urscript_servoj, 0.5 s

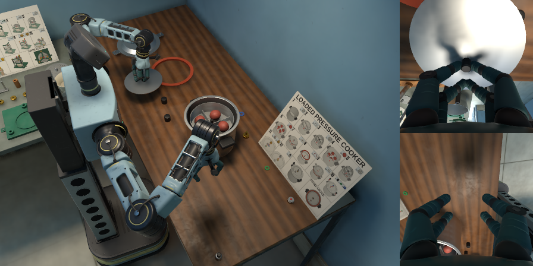R joints 101 89 -79 125 103 -108 -141, 347 -352 228, 0 0 -100, -100 0 0, 53, tips 19 -34 131, 19 35 131, -19 35 131, -19 -34 131. L joints 107 95 -109 137 -82 99 -39, 270 320 113, -23 -2 -97, 13 -99 -1, 11, tips 19 13 129, 19 -14 130, -19 -5 130, -19 4 130. Torso joints 648. Base. Camera 97 -966 1282, 22 58 -78, 94 -35 0
servoj([1.7699, 1.5448, -1.3776, 2.1803, 1.8029, -1.8868, -2.4673]) # right
rq_move(135) # right
set_thumb([0.019, -0.034, 0.131]) # right
set_index([0.019, 0.035, 0.131]) # right
set_middle([-0.019, 0.035, 0.131]) # right
set_ring([-0.019, -0.034, 0.131]) # right
servoj([1.8713, 1.6503, -1.8954, 2.3980, -1.4298, 1.7239, -0.6741]) # left
rq_move(231) # left
set_thumb([0.019, 0.013, 0.129]) # left
set_index([0.019, -0.014, 0.130]) # left
set_middle([-0.019, -0.005, 0.130]) # left
set_ring([-0.019, 0.004, 0.130]) # left
set_torso([0.648])
set_base([0.000, 0.000, 0.0000])

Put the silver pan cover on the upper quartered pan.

servoj([1.7701, 1.5478, -1.3774, 2.1815, 1.8038, -1.8859, -2.4689]) # right
set_middle([-0.019, 0.034, 0.131]) # right
servoj([2.0238, 1.0503, -1.7922, 2.1547, -1.0630, 1.6413, -0.1789]) # left
rq_move(255) # left
set_thumb([0.019, -0.013, 0.115]) # left
set_index([0.019, 0.025, 0.102]) # left
set_middle([-0.019, 0.031, 0.100]) # left
set_ring([-0.019, -0.030, 0.100]) # left
set_base([0.000, 0.000, -0.0001])
